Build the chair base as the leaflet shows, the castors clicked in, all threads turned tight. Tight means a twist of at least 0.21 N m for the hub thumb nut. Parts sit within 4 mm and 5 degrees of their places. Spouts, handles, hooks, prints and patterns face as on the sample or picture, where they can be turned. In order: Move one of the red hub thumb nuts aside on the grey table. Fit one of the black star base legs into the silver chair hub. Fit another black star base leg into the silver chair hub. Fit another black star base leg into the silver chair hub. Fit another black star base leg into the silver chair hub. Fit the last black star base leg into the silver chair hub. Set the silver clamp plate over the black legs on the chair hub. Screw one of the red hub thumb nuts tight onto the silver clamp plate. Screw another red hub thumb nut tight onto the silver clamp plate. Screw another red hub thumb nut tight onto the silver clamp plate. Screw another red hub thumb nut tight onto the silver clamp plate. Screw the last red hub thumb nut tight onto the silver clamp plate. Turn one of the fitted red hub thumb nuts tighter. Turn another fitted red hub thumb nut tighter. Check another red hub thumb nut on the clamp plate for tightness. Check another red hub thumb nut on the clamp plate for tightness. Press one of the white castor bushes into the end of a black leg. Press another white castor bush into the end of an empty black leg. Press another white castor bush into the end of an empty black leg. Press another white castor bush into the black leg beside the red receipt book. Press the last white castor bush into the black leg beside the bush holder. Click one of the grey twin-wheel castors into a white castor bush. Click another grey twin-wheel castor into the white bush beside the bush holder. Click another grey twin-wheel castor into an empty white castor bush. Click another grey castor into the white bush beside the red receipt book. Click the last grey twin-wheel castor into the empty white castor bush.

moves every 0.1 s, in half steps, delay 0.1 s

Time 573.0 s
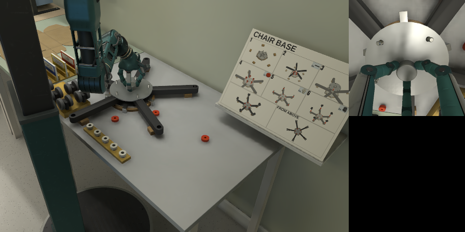C538 R460697554501600501413501450039t500472652i524514652m476514652e440644479

Rt500498500i501501500m499501500
Rt500495500i505503500m495503500
Rt500494499i506504500m494503500
Rt500496500i507504501m494503501
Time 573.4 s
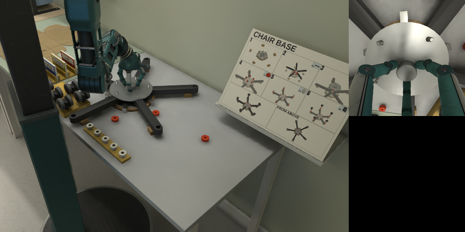C538 R460697554501600500413501450045t500468652i526515652m473515652e440644479

Rt500499500m495503501
Ri504503501
hold
R500500500
R500490498
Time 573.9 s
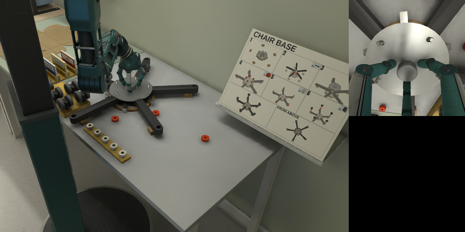C538 R460697554501600500413501450053t500466652i531518652m470518652e440644479

R500480498
R500476500i499499500m501499500
R500476500i498499500m502499500
R500484500i497499500
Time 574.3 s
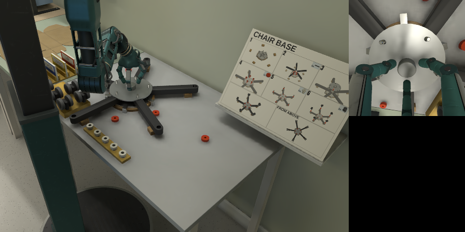C538 R460693554501600500413501450055t500466652i532518653m468518653e440644479

hold
hold
hold
R499486504500498500500t500504500i495497500m504497500
R494474510500496500500
